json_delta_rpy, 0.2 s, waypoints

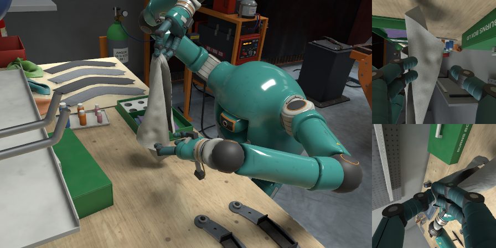R 505 -4 378, 72 27 -64, -60 -22 -77, 0, tips 0 -4 144, 12 5 146, -12 7 146. L 547 122 167, 0 -92 -38, 100 0 0, 48, tips 0 33 145, 12 -32 146, -12 -32 146. Base. Camera 978 697 654, -56 -66 -51, -79 61 7

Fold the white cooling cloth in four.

{"right": {"position": {"x": 1.2, "y": -0.6, "z": 0.0}, "rotation": {"roll": 0.0, "pitch": 0.0, "yaw": 1.0}, "thumb": {"thumb_x": 0.0, "thumb_y": 8.3, "thumb_z": -4.3}, "index": {"index_x": 0.0, "index_y": -7.3, "index_z": -3.1}, "middle": {"middle_x": 0.0, "middle_y": -8.5, "middle_z": -3.8}}, "left": {"position": {"x": -0.7, "y": -1.2, "z": 0.0}, "rotation": {"roll": -0.1, "pitch": 0.5, "yaw": 0.0}, "thumb": {"thumb_x": 0.0, "thumb_y": -0.3, "thumb_z": 0.0}, "middle": {"middle_x": 0.0, "middle_y": -0.3, "middle_z": 0.0}}}
